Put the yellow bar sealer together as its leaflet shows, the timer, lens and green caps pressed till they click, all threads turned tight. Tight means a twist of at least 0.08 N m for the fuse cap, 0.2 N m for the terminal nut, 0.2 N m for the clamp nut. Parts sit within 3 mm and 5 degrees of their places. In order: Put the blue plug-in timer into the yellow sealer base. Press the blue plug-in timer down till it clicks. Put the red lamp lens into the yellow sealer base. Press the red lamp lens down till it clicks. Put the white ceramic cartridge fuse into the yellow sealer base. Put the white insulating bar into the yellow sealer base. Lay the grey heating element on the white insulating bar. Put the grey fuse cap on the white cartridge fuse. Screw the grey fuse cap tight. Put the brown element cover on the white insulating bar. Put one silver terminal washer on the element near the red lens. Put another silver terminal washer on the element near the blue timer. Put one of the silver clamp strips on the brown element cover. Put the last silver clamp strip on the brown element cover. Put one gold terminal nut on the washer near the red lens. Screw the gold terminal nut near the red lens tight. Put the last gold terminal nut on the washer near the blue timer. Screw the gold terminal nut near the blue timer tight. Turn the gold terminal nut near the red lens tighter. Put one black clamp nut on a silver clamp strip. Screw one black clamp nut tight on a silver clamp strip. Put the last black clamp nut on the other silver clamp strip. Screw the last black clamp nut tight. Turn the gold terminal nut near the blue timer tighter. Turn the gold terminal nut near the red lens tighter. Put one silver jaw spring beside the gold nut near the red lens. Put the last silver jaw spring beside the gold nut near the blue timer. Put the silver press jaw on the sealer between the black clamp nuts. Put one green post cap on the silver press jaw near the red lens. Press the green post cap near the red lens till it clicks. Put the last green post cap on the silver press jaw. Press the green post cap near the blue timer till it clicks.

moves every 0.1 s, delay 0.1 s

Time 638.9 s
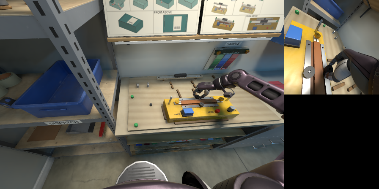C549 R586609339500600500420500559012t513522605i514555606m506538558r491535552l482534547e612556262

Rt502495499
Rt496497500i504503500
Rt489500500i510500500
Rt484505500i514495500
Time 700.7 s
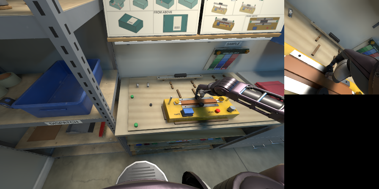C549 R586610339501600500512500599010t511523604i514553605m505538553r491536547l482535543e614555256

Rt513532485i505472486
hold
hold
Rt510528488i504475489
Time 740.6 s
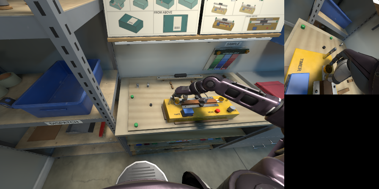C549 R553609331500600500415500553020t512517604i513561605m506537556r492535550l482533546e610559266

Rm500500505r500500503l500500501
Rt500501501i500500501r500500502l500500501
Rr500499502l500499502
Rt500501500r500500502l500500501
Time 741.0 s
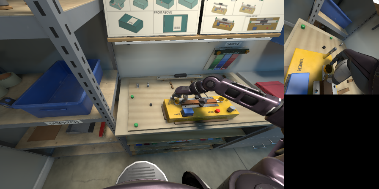C549 R553609331500600500415500553020t513517605i513562606m506537562r492534554l482533549e610559266

Rl500500501
R498500498500499500500r500500501
hold
R498500498
Rl501500501
hold
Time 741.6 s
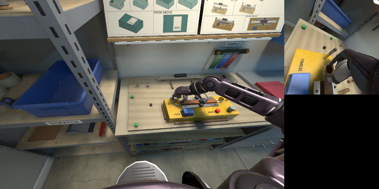C549 R553609331500600500415500552019t513518604i513562606m506537562r492534556l482533550e610559266

hold
R498499500t500504500i500494499
R498499500500501500500
Rt500504500i500494500
R499499499t500499500i500496500
Ri500496500
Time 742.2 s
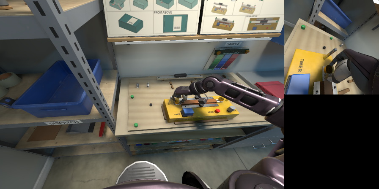C549 R552609331500600500415500553014t513520604i513556605m506537562r492534556l482533550e610559266

Rt500501500i500499500
Rt501512498i502490497m500500499r500500499l500500499
Rt501517496i502485495m500500497r500500497l500500498
hold
Rt501515496i502485495m500500497l501500498
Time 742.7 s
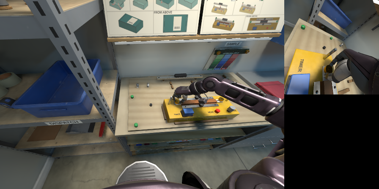C549 R553609331500600500415500553012t513521604i513554605m506537560r492534553l482533548e610559266

Rm500500497r500500498l501500498
Rr500500498
Rm500500497r500500498l500500498
hold
Rm500500498r500500498l500500498
Rm500500498r500500498
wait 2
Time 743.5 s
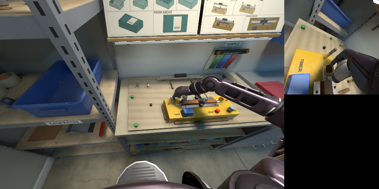C549 R553609331500600500415500553012t512521604i513554605m506537554r492533549l482533545e610559266

R498499499500503500500m500501498r500501499l500501499
R499499499500508500500
R499499499500512500500
R499499499500514500500t502517495i503484494r499501499l500501499
R499499500500515500500
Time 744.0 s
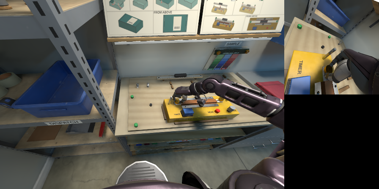C549 R552609331500600500421500562012t512521604i513553605m506538552r492534548l482534544e611559264

R499499500500515500500t503515496i502486496
R499499500500514500500r500501499
R499499499500514500500
R499500499500515500500
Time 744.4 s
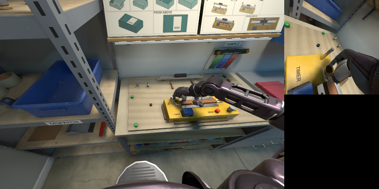C549 R553609331499600500435500576012t511521604i513553605m506538552r491535547l482535543e611559263

R499500500500515500500
R500500500500514500500t506516496i502486495
R500500500500514500500t507520494i502483493r500501500
R499499499500515500500t508523492i503480491
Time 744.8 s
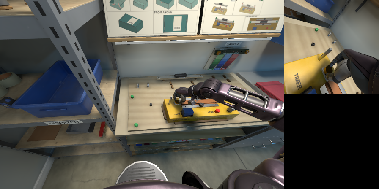C549 R553609331499600500451500587011t510522604i513553605m506538552r492536547l482535543e611559263

R499499499500515499500t508526491i504477490
R499499499500515499500t510528489i505475488
R500500499500515500500t511531487i506472486
R500500499500513500500
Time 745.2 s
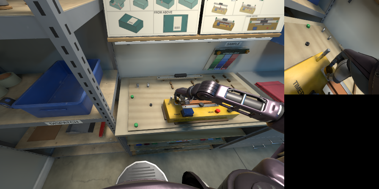C549 R553609331500600500469500595010t507523604i514552605m506538552r492536547l482535543e611560264

R500499499500509500500t513531487i505473486
R500499499500507500500
R500499499500506500500t516531486
R500499499500505499500
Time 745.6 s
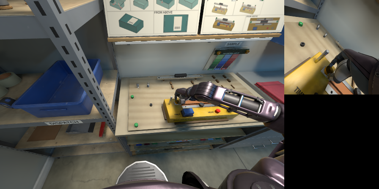C549 R553609331499600500481500598009t505523604i514552605m506538552r492536547l482535543e610560265

R500499499500505499500
R496499498500505500500
R493499499500505500500t511528487
R493499499500504500500
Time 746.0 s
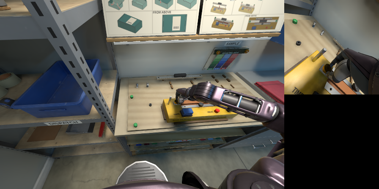C549 R553609331500600500489500599007t511525603i513551604m506538552r492536547l482535543e609561266

R498499499500500500500
hold
hold
hold
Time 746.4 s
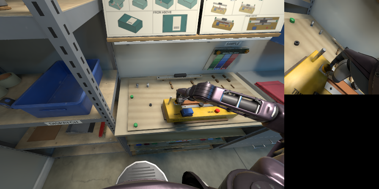C549 R554609331501600501490500599007t512525603i513551604m506538552r492536547l482535543e609561265

hold
hold
R498499499500500500500
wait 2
R493499500t507528487i504478490
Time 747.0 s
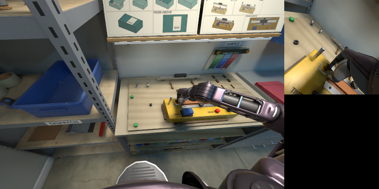C549 R555610331501600500491500600000t515529603i514545603m506538552r492536547l482535543e609561265

hold
hold
Rt504518493i503487494
Rt501504498i501497498
Rt500498500i500501500
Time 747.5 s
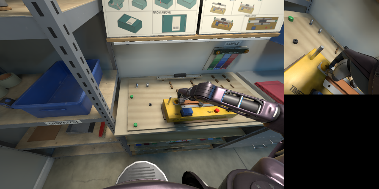C549 R555609331501600501491500600000t516529603i514545604m506538552r492536547l482535543e609561265

Rt501497499i500503499
Rt501495500i500506500m500500501r500500501l500500501
Rt501492500i500511500m500499504r500498503
Rt500493501i499512501m500499503r500497504l500498504
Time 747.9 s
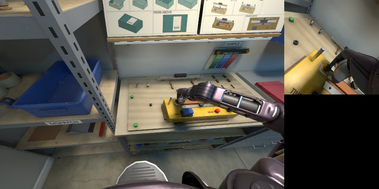C549 R555609331501600501490500600011t514522603i513552604m506538553r492536548l482535543e610561265

Rt499494501i499510501m499498506r500499504l500499503
Rt499498501i499504501m499499506r500500503
Rt499501500m499500505r500500502l501499502
Ri500499500m500501503r500500502l501499503
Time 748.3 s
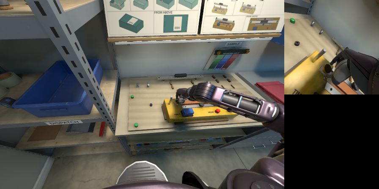C549 R555609331500600500490500599021t513515604i512562605m505536560r492534552l482534547e610561265

hold
R499499499500498500500t500501500i500499500m500500502r500500502
R498499499500491500500m500500501
R497499499500484500500l500500501
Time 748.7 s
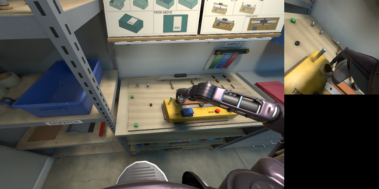C549 R554609331500600500485500599019t513518604i512562605m505536562r492534555l482532549e610560265

R498499500500481500500r500500501
R498500500500481500500
R499500500500481500500
R499500499500481500500
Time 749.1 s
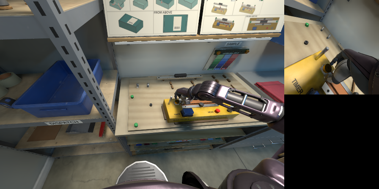C549 R554609331500600500461500592019t513518604i513562605m505536562r492534556l482532550e611559263

R499499500500481500500
R498499499500481500500
R498499500500481500500
R499500499500480500500
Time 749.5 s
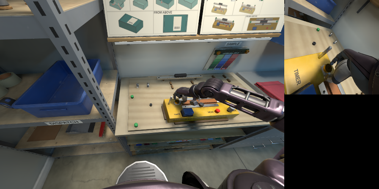C549 R554609331500600500438500579019t513518604i513562605m505536562r492534556l482532550e611559262

R499500499500480500500
R499500499501480500500
R499500500500481499500
R499500500500483499500
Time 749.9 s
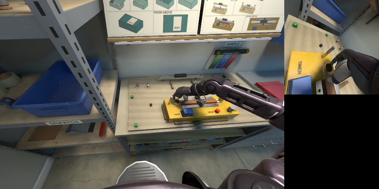C549 R554609331500600501420500560019t513518604i513562605m505536562r492534556l482532550e611560264

R498499500500489500500
R499499499
hold
hold
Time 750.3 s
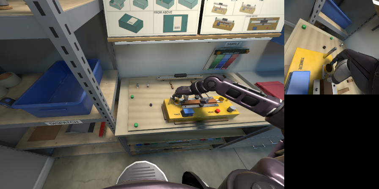C549 R554609331500600501414499552019t513518604i513562605m505536562r492534556l482532550e610560265

hold
R496501499500501499500
R494501499499501499500
hold
hold
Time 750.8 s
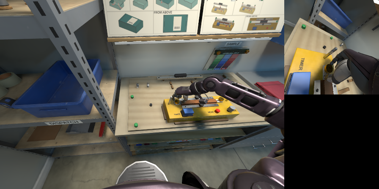C549 R553609330501600500415501552019t513518604i513562605m505536562r492534556l482532550e610560266

hold
Rt500504500i500495500
hold
Ri500495500
Rt499499500i500494500
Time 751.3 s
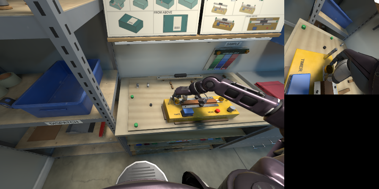C549 R553609331501600500415501552015t513520604i513558605m505536562r492534556l482532550e610560266

Ri500495500
Rt499500500i500498500
Rt501512498i502489497m500500499r500500499l500501499
Rt502520495i503482493m500500497r500500497l501500498
Rt501515496i502485495
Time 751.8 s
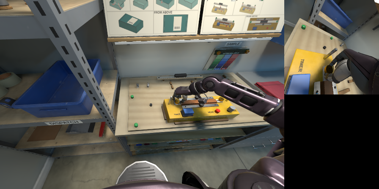C549 R553609331501600500415501552012t513521604i513554605m505537561r492534555l482533549e610560266

Rt501515496i502484495m500500497l501500498
Rt501516496m500500497r500500498l501500498
Rt502517495i503483494r500500498
Ri503482493m500500497r500500498l500500498
Rt502518495r500500498l500500498
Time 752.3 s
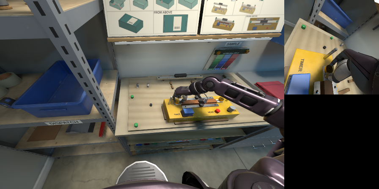C549 R553609331501600500415501553011t512522604i513554605m505537556r492534551l483533546e610560266

Ri504481493m500500497r500500498l500500498
Rt502519494i503481493r500500498l500500498
Rm500500498r500500498
Rt503522493i503478491m500501498r500501498l500501499
Rt502515496i503485495
Rt502518495i503482494
R499499499500501500500t503523492i504478491r499501499l500501499
R499499499501506500500t503520494i503480493
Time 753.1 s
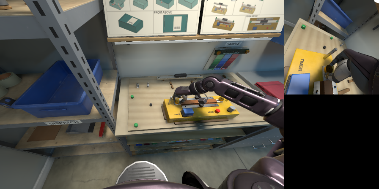C549 R553609331501600500415501553012t512522604i513554605m505538552r492535548l482534544e610560266

R498499499501511500500t503523492i504477490
R498499498500514500500t504526491i504475489r500501499l500501500
R498499499500514500500t505523492i504478491
R499499499500514500500t506526491i503475489
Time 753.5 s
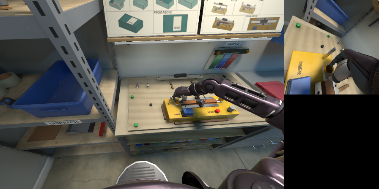C549 R552609331500600500423500564011t510522604i514553605m505538552r491536547l482535543e610560264

R499499499500514500500t508529489i504473487
R499499499500515500500t508532486i504471484
R499499499500515500500t508532486
R499499499500515500500t507524491i503478490
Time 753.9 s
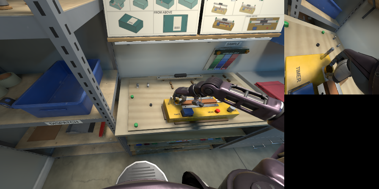C549 R553609331500600500437500578010t510523604i514552605m505538552r492536547l482535543e611560263

R499499499500514500500t508516495i501486495l500500499
R499499500501514500500t509515496i501487496
R499499500501515500500t509518494i502484494e500498501
R499499499500515500500t509522493i503481493
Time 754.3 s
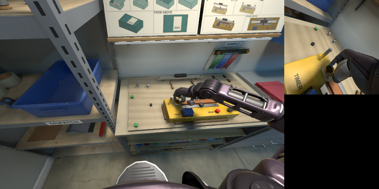C549 R553609331500600500454500589011t510522604i514553605m505538552r492536546l481535542e611560263

R499500499500515500500t509525491i503478490l500500501
R499500500500514500500t509527489i503474488
R499499500500514500500t510530487i503472485
R499499499500515500500t511531486i503471485
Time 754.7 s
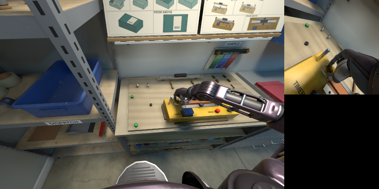C549 R553609331500600500472500596010t509523604i515552605m505538552r492536546l481535543e610560265

R500500500500515500500t513531486
R500500499500512499500t515532486i505472486
R500499499500508499500
R501499499500506500500t518532485
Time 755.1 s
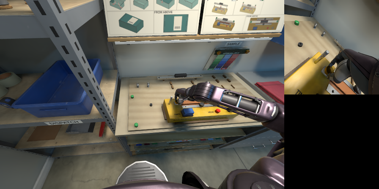C549 R553609331500600501488499599009t505523604i514552605m505538552r492536546l481535543e610561266

R501499499500506500500
R499499499500499500500
hold
Rt519533485i505473487
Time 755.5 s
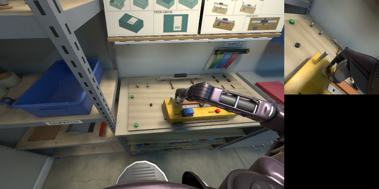C549 R553609331500600501490499599010t506523604i514552605m505538552r492536546l481535543e610561266

hold
hold
Rt514522492i503481492
Rt503506499i500495499
Rt500499500i500501500
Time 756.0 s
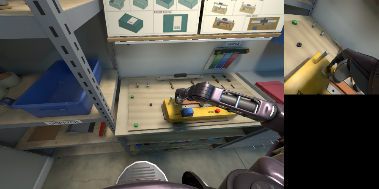C549 R552609331500600501489499599010t507522604i515553605m505538552r492536546l481535543e610561266

Rt500496500i499503500
Rt502493500i500506500m500500501r500500501l500500501
Rt504493500i499509499m500499505r500499503l501498502
Rt505496500r500497504l501497503
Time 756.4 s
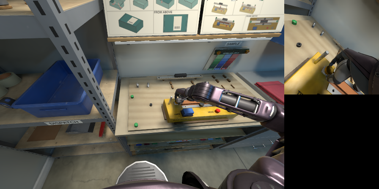C549 R552609331500600501490499599019t508516604i514559605m505537554r492536548l481535544e610561266

Rt504499501i499503500m500500505r500499504l501499503
Rt503501500m500500505l500500502
R499497500m500500505r500500502l500500502
R499495500t501501500r500500502
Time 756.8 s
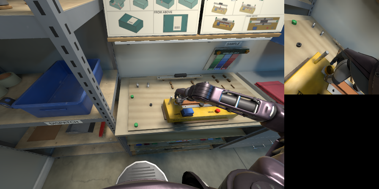C549 R552609331500600501490499599021t512516604i513562605m505537560r492535552l482533547e610561267

R499492499
R499489499r500500502l501500501
R499486499l501500501
R499486500r500500502l500500501
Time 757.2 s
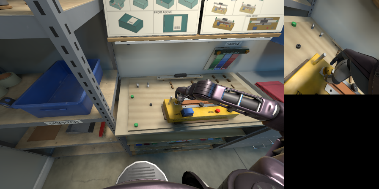C549 R552605331500600501490499599021t513516604i513562605m505537562r492534554l482533548e610560266

R499491500l500500502
hold
hold
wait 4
R499495499500500499500
